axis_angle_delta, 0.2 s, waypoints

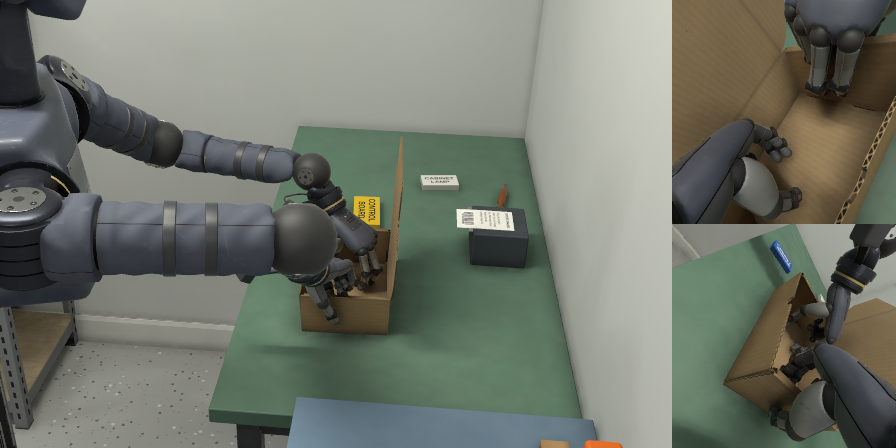R 519 78 841, 35 -8 -93, 35 93 5, 25, tips 15 28 123, 24 67 125, 6 68 124, -10 41 62, -21 40 56. L 576 211 817, 0 2 -100, -72 70 1, 39, tips 14 -20 124, 23 -73 125, 6 -75 125, -10 -41 65, -21 -39 59. Base. Camera 240 -1197 1785, 18 84 -50, 98 -20 2

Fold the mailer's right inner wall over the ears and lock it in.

right position: 0.2 -0.1 -0.1; rotation: 0.49 0.14 -0.86 0.2; gripper: 0.9; thumb: 0.0 0.4 0.0; index: -0.1 -0.7 -0.1; middle: 0.0 -0.2 0.0; ring: 0.0 0.0 0.1; little: 0.0 0.0 0.0
left position: 0.2 0.0 -0.3; rotation: -0.59 -0.81 0.00 0.4; gripper: 4.0; thumb: 0.1 0.1 0.0; index: 0.0 -0.1 0.1; middle: 0.0 0.0 0.0; ring: 0.0 0.0 0.0; little: 0.0 0.0 0.0
